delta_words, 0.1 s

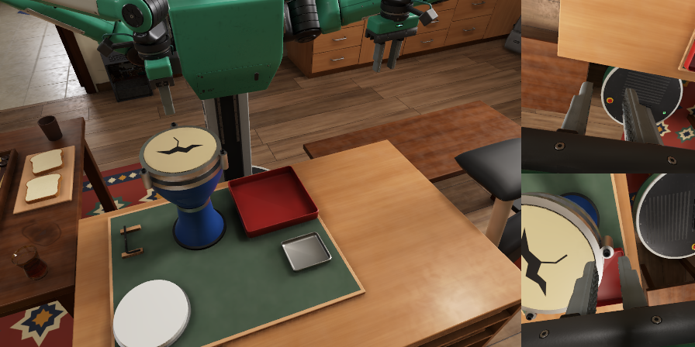R -224 420 689, 0 100 0, -29 0 96, 22. L 296 419 848, 0 100 1, -94 1 -34, 32. Base. Camera 753, -3 68 74, 100 4 0

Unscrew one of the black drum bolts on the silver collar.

R right 5 up 1 away 3 L right 0 B501497499
